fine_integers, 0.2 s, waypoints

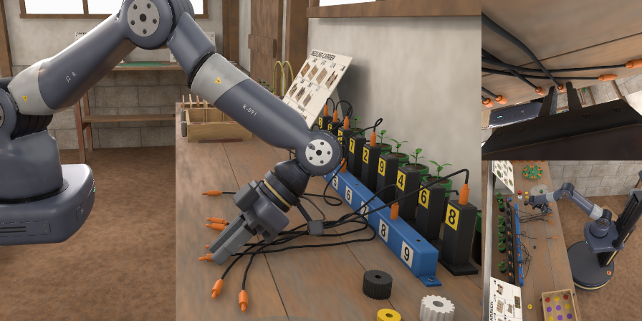R 438 -270 16, -71 -5 -70, 7 -100 0, 20. Base. Camera 391 -924 373, 12 95 -30, 99 -12 0
43762,-26999,1560,28758,1050,-12016,2046,0,0,0

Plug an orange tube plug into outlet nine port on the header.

43736,-27001,1480,28797,1049,-11912,158,3,-8,1
